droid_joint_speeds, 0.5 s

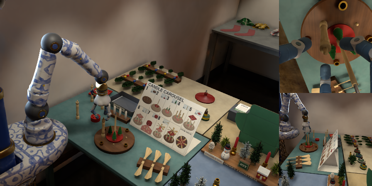R joints 7 11 -14 127 2 39 15, 392 -127 912, 4 -4 -100, 80 -60 6, 47, tips 0 -31 146, 27 16 146, -28 16 146. Torso joints 492. Base. Camera -660 -1124 1937, 70 50 -51, 62 -78 9

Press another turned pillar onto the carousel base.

[-0.26, -0.02, 0.13, -0.32, -0.05, 0.36, 0.43, 0.66, 0.000, 0.000, 0.000, 0.000, 0.000, 0.000, 0.000, 0.000, 0.000, 0.000, 0.000, 0.000, 0.000]
